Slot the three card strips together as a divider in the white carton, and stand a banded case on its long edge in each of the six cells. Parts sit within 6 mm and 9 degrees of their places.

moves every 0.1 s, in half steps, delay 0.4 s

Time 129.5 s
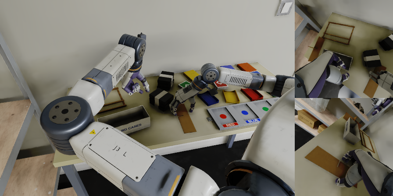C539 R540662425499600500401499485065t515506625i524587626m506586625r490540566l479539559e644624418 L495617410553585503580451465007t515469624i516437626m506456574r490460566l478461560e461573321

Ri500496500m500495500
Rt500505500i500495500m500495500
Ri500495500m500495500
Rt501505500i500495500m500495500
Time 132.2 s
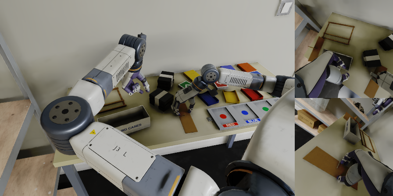C539 R540661425499600500401499485039t515516624i524569625m506571626r490541557l478540552e644624419 L495617410554584502579450465007t515469624i516437626m506456574r490460566l478461560e461573322

R498450528496528530500 L544520544490494478500
R496454528501524533500 L548520544491494476500
R494458527511520535500 L548522544489492475500
R493460523520514533500 L547522542490492478500
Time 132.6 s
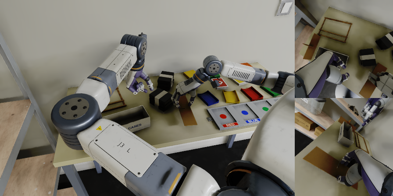C539 R540648427492600498401492494039t514516624i524569625m506571626r490542556l478542551e648619420 L501620415562579501575442470007t515469624i516437626m506456574r490460566l478461560e466576329

R492464519524510531500 L547522540492494480500e545520542
R494468519527508530500 L545526531493494482500e538516534
R494472517527506530500 L543526521
R495476513524502523500 L533520511497498493500
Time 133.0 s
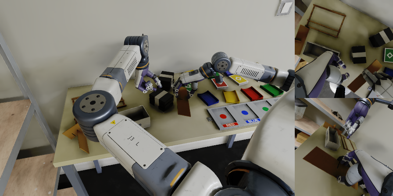C539 R538639432471596504405471508039t514516624i524569625m506571626r490542556l478542551e655618417 L510623424573568499566428478007t515469624i516437626m506456574r490460566l478461560e474581338

R496484507517502516500 L522512502
R497490504511500508500 L510510500
L504506499
R498498502502500502500
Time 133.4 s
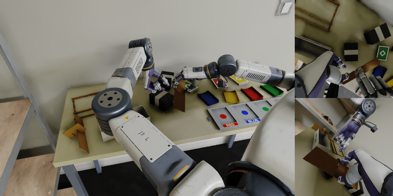C539 R536633437454586521413452506039t514516624i524569625m506571626r490542556l478542551e660619414 L519627429580560499559421483007t515469624i516437626m506456574r490460566l478461560e480584343

hold
hold
L506504501
L512510500
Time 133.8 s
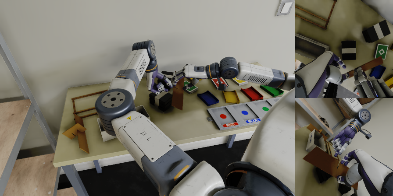C539 R536631438449582527415447502039t514516624i524569625m506571626r490542556l478542551e660620413 L521629429580560498558421483007t515469624i516437626m506456574r490460566l478461560e481585344

L520516500500500498500
L522516500
L520514500
L516512501
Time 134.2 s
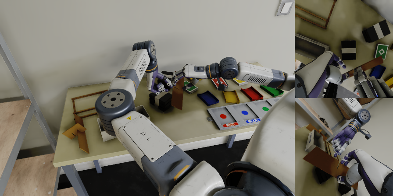C539 R535631438449582527416446503039t514516624i524569625m506571626r490542556l478542551e660620413 L522629429580560498559421483007t515469624i516437626m506456574r490460566l478461560e481585344

L510508500
hold
hold
hold
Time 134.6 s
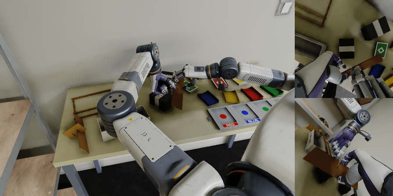C539 R535631438449582527416446503039t514516624i524569625m506571626r490542556l478542551e660620413 L526632429581559499558420483007t515469624i516437626m506456574r490460566l478461560e482587344

L500500498t500495500i501506500
L498502498
Lt500495500i501507500
Lt500495500i500507500
Lt500495500i500506499
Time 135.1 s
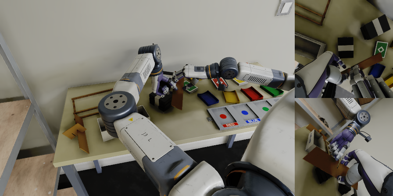C539 R535631438449582527416446503039t514516624i524569625m506571626r490542556l478542551e660620413 L527633429581559499558420483006t515469624i516438626m506456574r490460566l478461560e482587344

Lt500495500i500505499
Lt500498499
Lt500495498i501507498m500500499r500500499l501500498
Lt500494498m500500497r500500497
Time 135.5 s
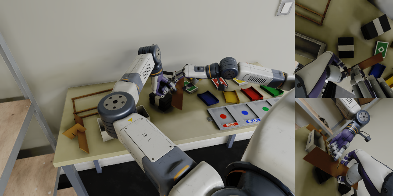C539 R535631438449582527416446503039t514516624i524569625m506571626r490542556l478542551e660620413 L527633429581559499558420483000t515463625i516447626m506456574r490460566l478461560e482588344

Rt501508499i500499499m500496498r500500501l500499501 Li501507498l501500497
Rt501501500i500507501m500504500r500500503 L500498500m500500497r500500497
Rt501493500i500516500m500514500r500498508l501497505 Lt501493498m500500497r500500497l500500497
R500498500t501489500i500518500m500516500l501498507 Lm500500497r500500497
Rr500499503 L500500500500502500500
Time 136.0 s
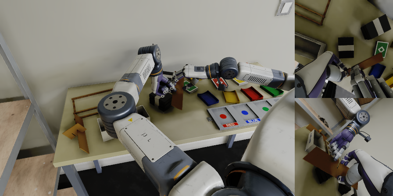C539 R535631438449582527416446503039t514516624i524569625m506571626r490542556l478542551e660620413 L527633429581559499558420483000t515462625i516448626m506456572r490460564l479461558e482588344

R502500500r500500502l501500504 L500504500m501500497r500499498l500499499
R502498498r500500502 L500506498504504503500
R505496497 L501506494507508507500
R505492497r500500502 L502506490509514514500
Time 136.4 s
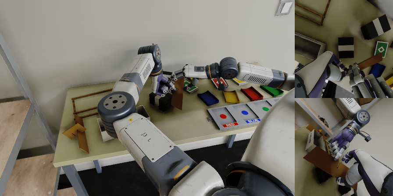C539 R536631438449582527416446503064t515507624i524587625m507587625r490540563l478539558e660620413 L527633429581559498558420483000t515462625i517448626m506456568r490460560l479461555e482588344

R507488495 L503504486512520521500
R509486496 L506504483513524525500
R511482494 L506504481515526527500
R514482493 L506506479515526527500
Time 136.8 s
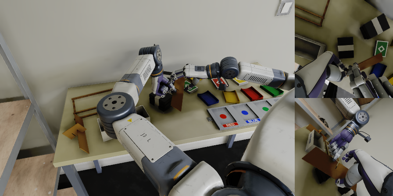C539 R536630437449582527416446503068t515505624i524588625m507588625r490540565l479539559e661619413 L527634428578562496560423477000t515462625i517448626m507456566r490459559l478460554e481587343

R514478493 L506504479517526528500
R513478495 L506504479517526528500e486476489
R513478496 L508500479515526527500e491470492
R516480499500500498500 L506500479515526527500
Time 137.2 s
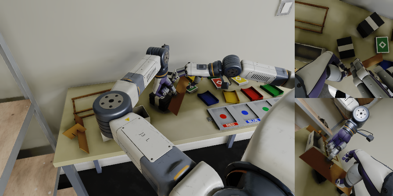C539 R538627436449582527416446503068t515505624i524588625m507588625r490540566l479539559e663616413 L527636424565575491567437460000t515462625i517448626m507456566r490459559l478460554e478585342

R519482508503500496500 L508500479515526527500
R521482518505500497500 L506494481517526528500
R519490526505500495500 L508494479515526527500
R518498532505500495500 L507490477515526527500
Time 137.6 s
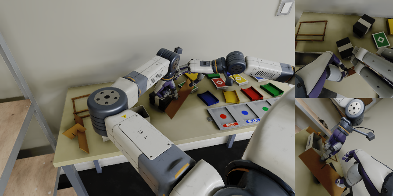C539 R541623435449582527415447503068t515505624i524588625m507588625r490540566l479539559e666612413 L528637420549587490569455443000t515462625i517448626m507456566r490459559l478460554e476580340

R515500536505502495500 L509490477515526527500
R514502533505502495500 L506488479515526527500
R512500531505500495500 L508490479515526527500
R513500527505500495500 L507488477515526527500
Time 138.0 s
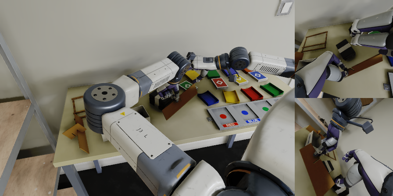C539 R545621440452582530414449501068t515505624i524588625m507588625r490540566l479539559e669606413 L528636416530595493564474427000t515462625i517448626m507456566r490459559l478460554e475576338

R511500525505500497500 L509488477515526527500
R510502520505500497500 L506500479513524525500e501478496
R508502520503500496500 L506526481512520521500e502494500
R507502518 L503552486509514514500e501514504
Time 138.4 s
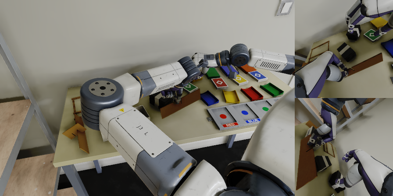C539 R547621446454583533412452500068t515505624i524588625m507588625r490540566l479539559e670603413 L529634412512599499553493416000t515462625i517448626m507456566r490459559l478460554e474571337

R504502513502500498500 L503566495505508507500
R502500509 L500562500
R503500507 L500552500
R504500503500502498500 L500532500
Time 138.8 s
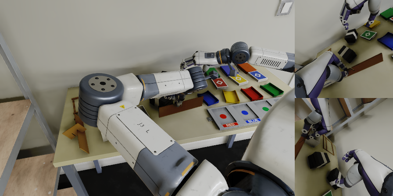C539 R549621450456583534411454499068t515505624i524588625m507588625r490540566l479539559e670602413 L530637409498600507541507409000t515462625i517448626m507456566r490459559l478460554e474569337

hold
hold
L500500500
hold
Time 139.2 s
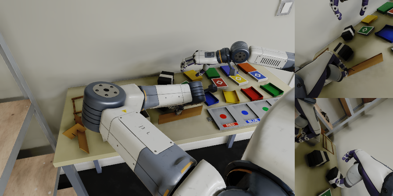C539 R550621451457583535411454499068t515505624i524588625m507588625r490540566l479539559e670601413 L529647409497600507540508409000t515462625i517448626m507456566r490459559l478460554e475575338

hold
L500504500
L498510500498500498500
L498512500
L498512502499498496500
hold
L500504500
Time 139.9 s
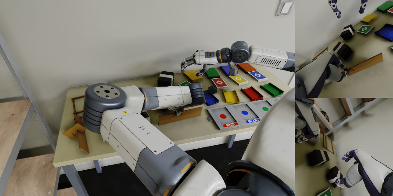C539 R550621451457583536411455499068t515505624i524588625m507588625r490540566l479539559e670601413 L530648409497600507540508409000t515462625i517448626m507456566r490459559l478460554e475576338

hold
hold
L500504500
L500506500
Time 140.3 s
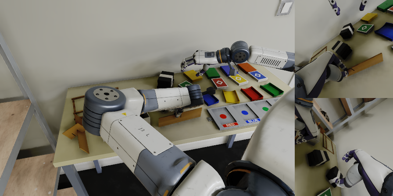C539 R550621451457583536411455499068t515505624i524588625m507588625r490540566l479539559e670601413 L529650409499600507541506409000t515462625i517448626m507456566r490459559l478460554e474578338

L500508500
L500508500
hold
hold
hold
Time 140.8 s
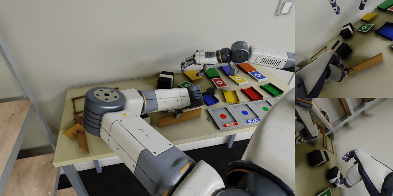C539 R550621451457583536411455499068t515505624i524588625m507588625r490540566l479539559e670601413 L529651409499600507541506409000t515462625i517448626m507456566r490459559l478460554e474579338

R500500502 Lt501496499i500503499
Lt500501500i500499500
Lt500502500i500498500
Lt500504500i499494501
Li499492501
hold
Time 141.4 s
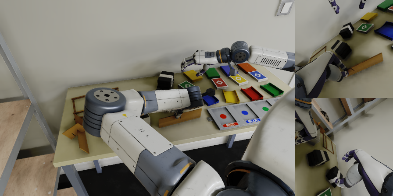C539 R550621451457583536411455499068t515505624i524588625m507588625r490540566l479539559e670601413 L529651409499600507541507409000t515463625i517448626m507456566r490459559l478460554e474579338

Lt500499500i499494500m500500502r500500502l500500501
Lt500498500i499496500m500501505l500501502
Li499496500m499500506l501502503
Li500496500m499500505r500500502l501501503
